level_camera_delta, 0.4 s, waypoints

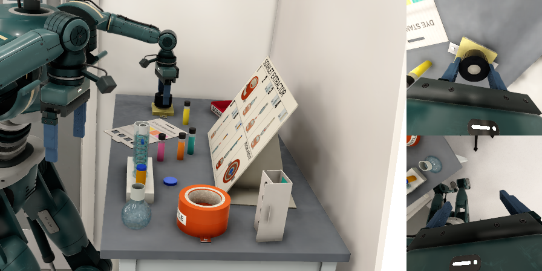R -214 431 926, -1 100 0, -19 -1 -98, 110. L -77 639 1814, 0 100 -1, -32 1 95, 59. Base. Camera 1539, 4 39 92, 99 -10 0

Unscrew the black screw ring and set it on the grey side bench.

R500500500 L500500501500425500492 B500500500
